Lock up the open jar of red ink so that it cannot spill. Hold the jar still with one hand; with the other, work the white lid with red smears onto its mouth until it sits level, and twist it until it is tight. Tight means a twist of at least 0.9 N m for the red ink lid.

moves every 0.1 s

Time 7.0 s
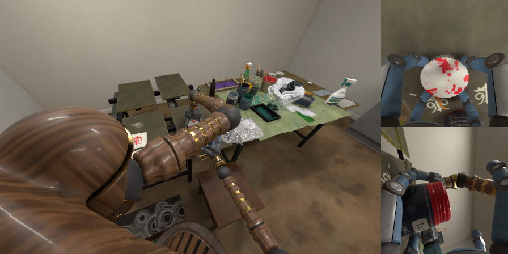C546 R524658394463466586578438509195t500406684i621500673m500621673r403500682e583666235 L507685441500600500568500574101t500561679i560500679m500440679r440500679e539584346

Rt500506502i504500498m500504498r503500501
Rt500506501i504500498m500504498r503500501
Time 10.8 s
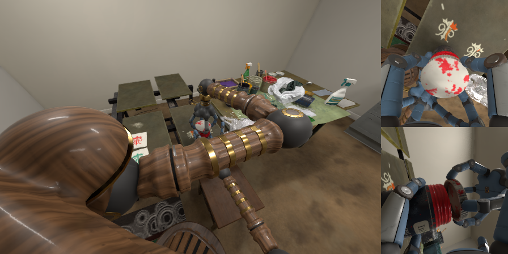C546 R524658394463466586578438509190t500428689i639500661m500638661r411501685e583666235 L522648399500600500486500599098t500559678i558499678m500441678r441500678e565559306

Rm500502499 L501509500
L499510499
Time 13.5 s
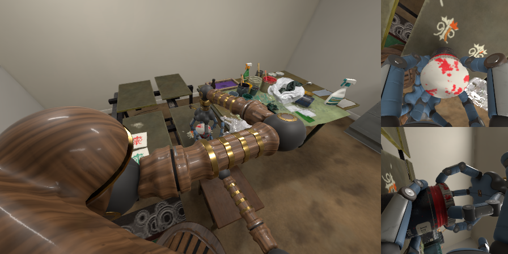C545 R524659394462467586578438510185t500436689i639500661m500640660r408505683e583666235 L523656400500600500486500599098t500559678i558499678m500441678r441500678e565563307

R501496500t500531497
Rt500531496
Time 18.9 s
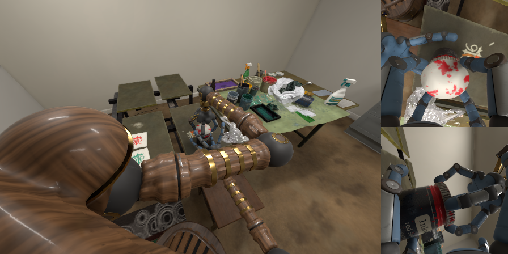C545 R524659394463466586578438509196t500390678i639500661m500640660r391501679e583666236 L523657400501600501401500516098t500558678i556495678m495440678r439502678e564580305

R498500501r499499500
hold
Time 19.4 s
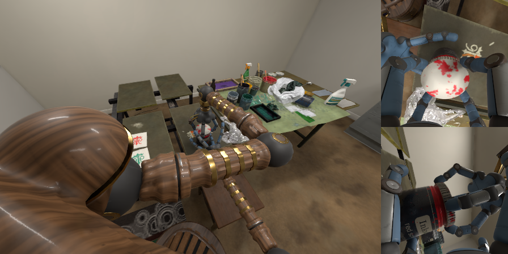C545 R524659394463466586578438509196t500390678i639500661m500640660r390500679e583666236 L523657400501600501401500516098t500558678i556495678m495440678r439502678e564580305

R502499491 L498502499t500499500i499500500m500501500r501500500
R506498484 L498501500t500501500i501500500m500499500r499500500
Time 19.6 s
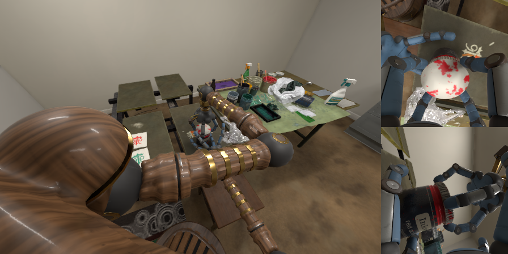C545 R525659391463466587578439509196t500390678i639500661m500640660r390500679e583667234 L523657400501600500401501516101t500559678i557494678m494439678r437502678e564580304

R509497478 L498499500t500501500i501500500m500499500r499500500
R511496474 L499496499t500502500i501500500m500499500r499500500
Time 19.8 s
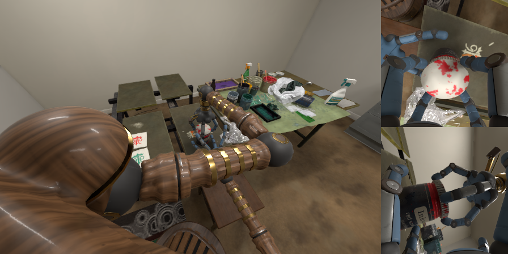C546 R527659386463466587578438509196t500390678i639500661m500640660r390500679e584668228 L522656400500600500401500516103t500560678i558494678m494437678r436502678e564580304

R510497474t500501500 L499491499t500502500i502500500m500499500r499500500
R510497474 L499482498502500499500t500509500i512502500m503492500r492500500
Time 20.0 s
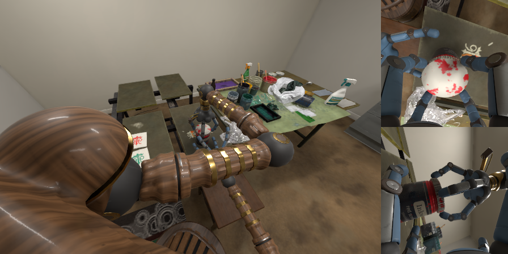C546 R529658382463466587578438509196t500390678i639500661m500640660r390500679e585669222 L522655399500600500401500516105t500561678i559495678m495437679r435502678e564580304

R510496473 L498473497503500498500t500514500i520505500m505485500r485499500e503485497
R510496473 L497464495505500497500t500518500i521505500m504483500r482499500e504480494
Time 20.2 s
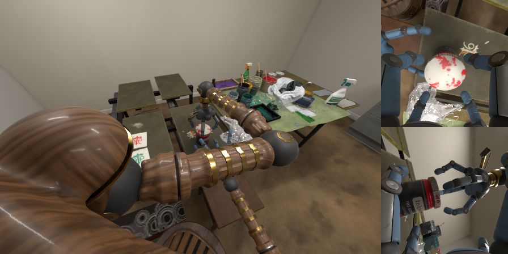C545 R532657375463466587578439509196t500391678i639500661m500640660r390500679e587670216 L522648399502600504401502516124t500571678i572498678m498427679r426501679e565577303

R510497475 L496459493506500497500t500518501i519503500m502483500r482499500e505478490
R509498478 L494457490508500496500t500515501i514501500m501486500r486499500
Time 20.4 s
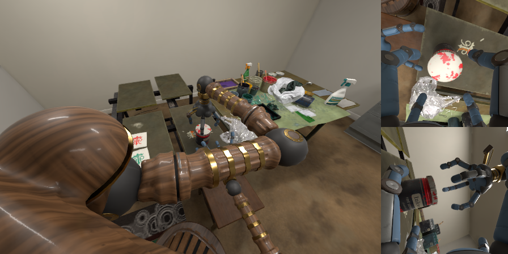C545 R535656370463466587578439509196t500391678i639500661m500640660r390500679e589670211 L521638398505599509401503516146t500583679i583499678m499417679r415501679e566571300

R507499482 L493460489509500496500r493499500
R503499488 L494470490507500497500m501495500
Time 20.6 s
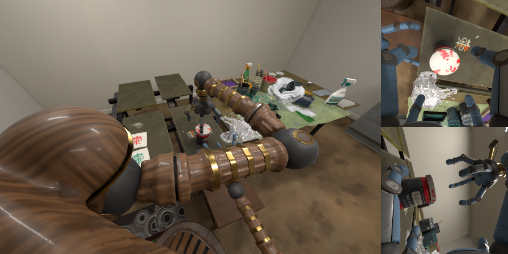C545 R536656367463466587578439509196t500391678i639500661m500640660r390500679e592670207 L520629396508598516401505516158t500589679i588500678m499412679r410500679e568567296

R501499493 L495482493504500498500
L497493497502500499500t500501500
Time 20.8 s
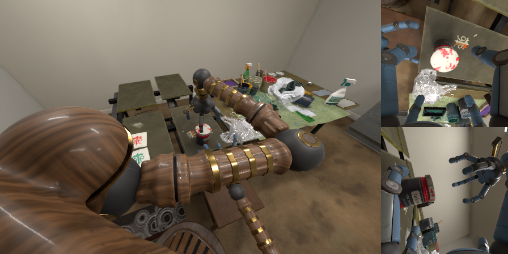C545 R536656366463466587578439509196t500391678i639500661m500640660r390500679e592669206 L520626395509598519402506517159t500589679i589500678m500411679r411500679e568566294

hold
hold
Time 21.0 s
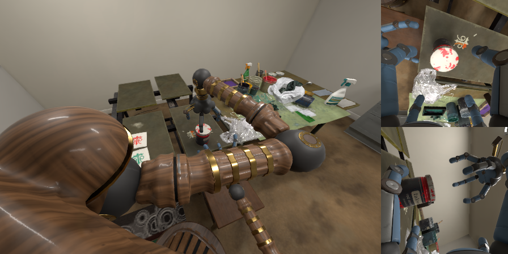C545 R536656366463466586578439509196t500391678i639500661m500640660r390500679e593669206 L520626394509598519402506517159t500590679i589500678m500411679r411500679e568566293

R499500499
R499500499
hold
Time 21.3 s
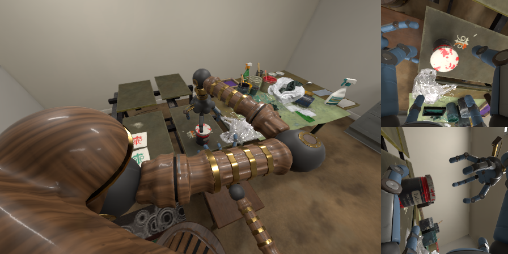C545 R536656366463466586578438509196t500391678i639500661m500640660r390500679e593669206 L520626394509598519402506517159t500590679i589500678m500411679r411500679e568566294

L498500500
hold
hold
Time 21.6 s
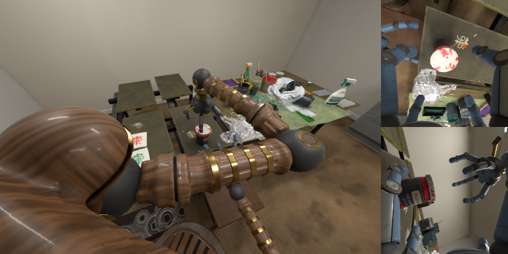C545 R536656365463466586578438509196t500391678i639500661m500640660r390500679e593669206 L520626394509598519402506517159t500590679i589500678m500411679r411500679e568566294

hold
hold
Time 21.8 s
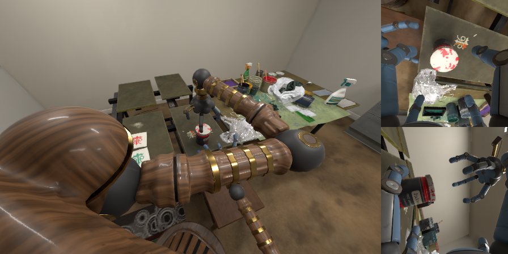C545 R536656365463466586578438509196t500391678i639500661m500640660r390500679e593669206 L520626394509598519402506517159t500590679i589500678m500411679r411500679e568566294

hold
hold
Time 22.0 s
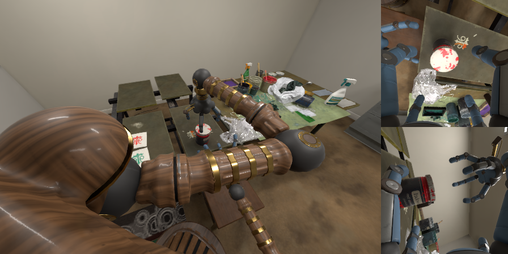C545 R536656365463466586578438509196t500391678i639500661m500640660r390500679e593669206 L520626394509598519402506517159t500590679i589500678m500411679r411500679e568566294

hold
hold
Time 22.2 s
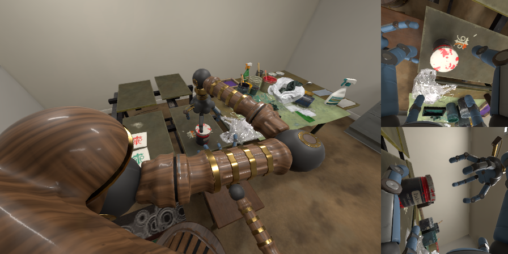C545 R536656365463466586578438509196t500391678i639500661m500640660r390500679e593669206 L520626394509598519402506517159t500590679i589500678m500411679r411500679e568566294

done
